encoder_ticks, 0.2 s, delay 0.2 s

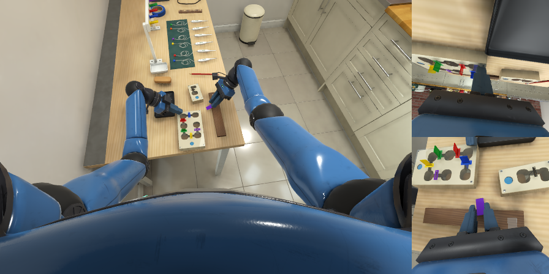R joints -4 47 35 35 -95 76, 622 -46 42, -25 55 -79, 94 33 -7, 19. L joints 7 22 76 45 -101 -89, 569 124 48, 1 -70 -72, 100 2 0, 0. Torso joints 676. Camera 91 -1 760, 43 -1 -90, -1 -100 0
1998,2582,2447,2447,963,2909,19,2133,2299,2918,2556,904,1040,0,676

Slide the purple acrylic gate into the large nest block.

1988,2511,2637,2443,894,2929,13,2132,2299,2914,2555,907,1039,0,676
